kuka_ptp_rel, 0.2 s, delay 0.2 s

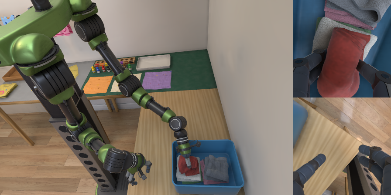R joints 41 -19 128 40 -99 110, 326 -340 187, 0 0 -100, -77 -64 0, 60, tips 0 -39 145, 12 38 147, -12 38 147. L joints -38 29 50 42 -44 114, 549 -217 80, 12 -15 -98, 17 -97 17, 25, tips 0 20 146, 12 -21 147, -12 -23 147. Torso joints 758. Base. Camera 542 -756 1062, -18 73 -66, 98 9 -17

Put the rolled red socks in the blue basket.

R: GRIP(60.2)
L: PTP_REL {A1 -0.75, A2 2.03, A3 -3.78, A4 -1.60, A5 1.00, A6 0.68}
L: GRIP(22.5)
